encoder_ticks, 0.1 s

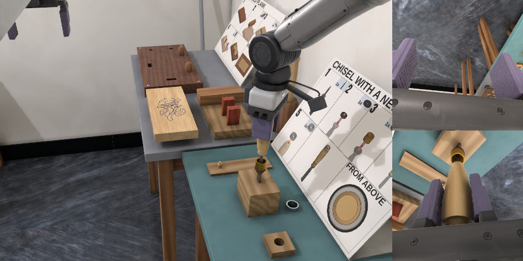R joints -12 83 -37 107 62 -46 -19, 261 -511 207, 0 0 -100, -77 64 0, 31. L joints 60 6 -75 95 61 -103 82, 443 -71 387, 0 0 -100, 0 -100 0, 94. Torso joints 625. Camera -376 -237 623, 83 -17 -53, -19 -98 0
1907,2991,1625,3271,2753,1520,1826,31,2735,2116,1194,3129,2742,881,2980,94,625

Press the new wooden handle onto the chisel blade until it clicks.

1911,2968,1622,3251,2742,1517,1816,0,2735,2116,1194,3129,2742,881,2980,94,625
